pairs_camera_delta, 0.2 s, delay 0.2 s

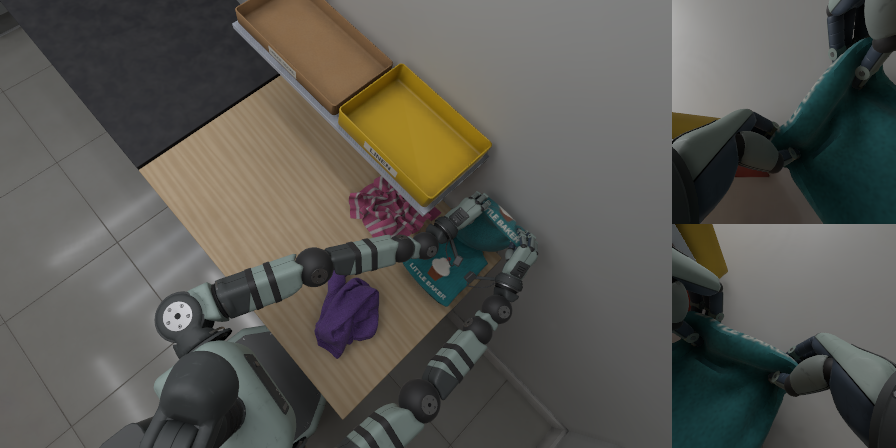R 468 28 984, 27 -70 66, 39 -55 -74, 2, tips 14 33 104, 18 48 106, 2 46 105, -10 39 101. L 391 -53 1015, 69 -36 63, -37 57 73, 3, tips 14 -32 104, 18 -48 106, 3 -47 105, -10 -41 101. Base. Camera 1963, 6 -32 -95

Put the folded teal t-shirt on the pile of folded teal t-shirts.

R: position x=+2 y=+6 z=+7 rotation rx=+0.2 ry=+1.9 rz=+0.4 grip=-2 thumb thumb_x=+3 thumb_y=+29 thumb_z=-15 index index_x=-2 index_y=-20 index_z=-9 middle middle_x=+2 middle_y=-11 middle_z=-5 ring ring_x=+0 ring_y=+0 ring_z=+0 | L: position x=-4 y=+5 z=+13 rotation rx=+0.7 ry=+1.2 rz=+0.2 grip=-3 thumb thumb_x=+3 thumb_y=-28 thumb_z=-15 index index_x=-1 index_y=+21 index_z=-9 middle middle_x=+1 middle_y=+10 middle_z=-5 ring ring_x=+0 ring_y=+2 ring_z=-1 | base forward=+0 left=+0 turn_left=+0.0
